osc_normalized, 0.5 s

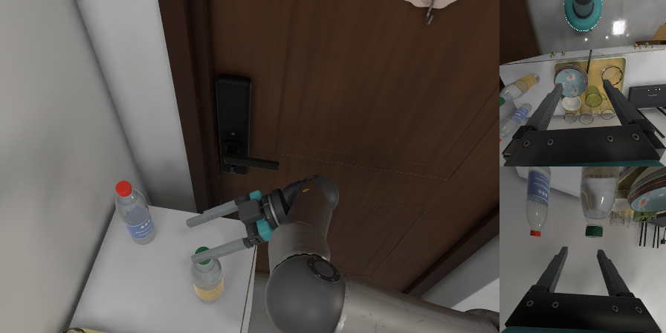R 476 -328 263, 86 34 -37, -37 93 -1, 58. L 399 -40 299, 0 0 -100, 0 100 0, 80. Camera 347 -46 949, 8 -55 -83, -99 -17 2

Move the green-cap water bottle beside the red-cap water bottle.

[-0.072, 0.050, -0.015, -0.001, -0.003, 0.047, -0.45, 0.000, 0.000, 0.000, 0.000, 0.000, 0.000, -1.00]
